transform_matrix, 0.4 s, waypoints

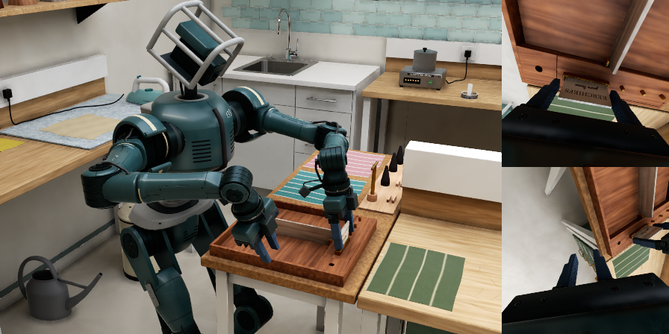R 524 -248 1004, 9 43 -90, -10 90 42, 29. L 562 16 948, 20 6 -98, -26 97 0, 91. Base. Camera 1212 -1123 1642, -60 71 -36, 76 65 0
right matrix: -0.992 -0.097 0.085 0.524 -0.051 0.903 0.427 -0.248 -0.118 0.419 -0.900 1.004; gripper: 0.029
left matrix: -0.945 -0.261 0.196 0.562 -0.255 0.965 0.058 0.016 -0.204 0.005 -0.979 0.948; gripper: 0.091
base: 0.000 0.000 0.000

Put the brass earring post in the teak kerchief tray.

right matrix: -0.992 -0.097 0.085 0.524 -0.052 0.903 0.427 -0.248 -0.118 0.419 -0.900 1.004
left matrix: -0.941 -0.260 0.217 0.536 -0.254 0.966 0.058 0.030 -0.224 -0.001 -0.975 1.013; gripper: 0.087
